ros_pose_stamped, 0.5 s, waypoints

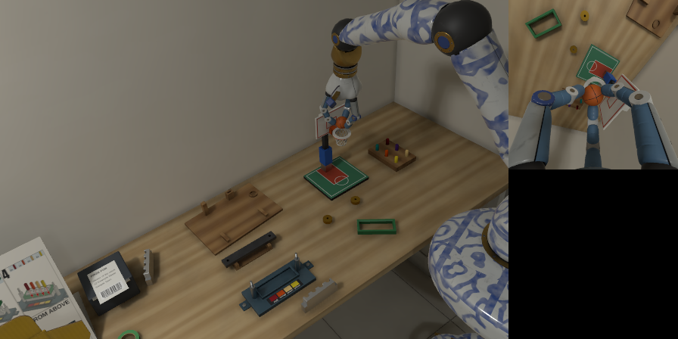R 566 -99 262, 10 -1 -99, 94 -32 10, 30, tips 0 -23 146, 20 10 146, -20 11 146. Base. Camera -29 798 1002, 57 -52 -63, -75 -64 -15
pose: {position: {x: 0.5663, y: -0.0990, z: 0.2617}, orientation: {x: 0.811, y: 0.583, z: 0.037, w: 0.034}}
gripper: {position: 0.0298}
thumb: {thumb_x: 0.0000, thumb_y: -0.0234, thumb_z: 0.1461}
index: {index_x: 0.0202, index_y: 0.0104, index_z: 0.1461}
middle: {middle_x: -0.0198, middle_y: 0.0108, middle_z: 0.1460}
base: {forward: 0.0000, left: 0.0000, turn_left: 0.000}

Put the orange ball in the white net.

pose: {position: {x: 0.5733, y: -0.1150, z: 0.2450}, orientation: {x: 0.809, y: 0.586, z: 0.031, w: 0.034}}
gripper: {position: 0.0148}
thumb: {thumb_x: 0.0000, thumb_y: -0.0209, thumb_z: 0.1456}
index: {index_x: 0.0170, index_y: 0.0075, index_z: 0.1445}
middle: {middle_x: -0.0175, middle_y: 0.0091, middle_z: 0.1450}
base: {forward: -0.0001, left: -0.0001, turn_left: 0.000}
